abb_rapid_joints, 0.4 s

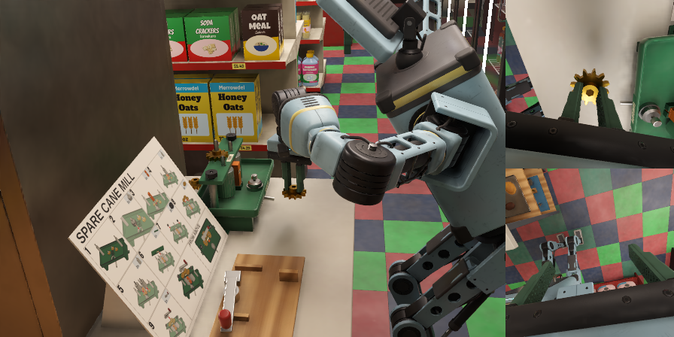R joints 42 130 26 121 -35 97 -140, 293 -318 299, 0 0 -100, 0 -100 0, 110. L joints 140 63 -94 125 -74 95 -46, 403 273 107, 0 -1 -100, 94 -33 0, 22. Torso joints 367. Base. Camera 247 1469 741, 19 -88 -44, -98 -18 -7
T_ROB_R: MoveAbsJ [42.4,130.4,26.1,120.5,-35.3,97.3,-140.4], vmax, fine, tool0;
T_ROB_R: g_MoveTo 110.0;
T_ROB_L: MoveAbsJ [139.8,62.7,-94.0,125.4,-74.2,95.4,-46.0], vmax, fine, tool0;
T_ROB_L: g_MoveTo 21.6;
Set_torso [366.6];
Set_base [0.0,0.0,0.0];

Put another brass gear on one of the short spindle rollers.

T_ROB_R: MoveAbsJ [42.4,130.3,26.1,120.6,-35.3,97.3,-140.4], vmax, fine, tool0;
T_ROB_L: MoveAbsJ [143.7,51.2,-93.5,105.9,-71.2,99.7,-51.2], vmax, fine, tool0;
T_ROB_L: g_MoveTo 0.6;
Set_base [0.0,-0.1,0.0];
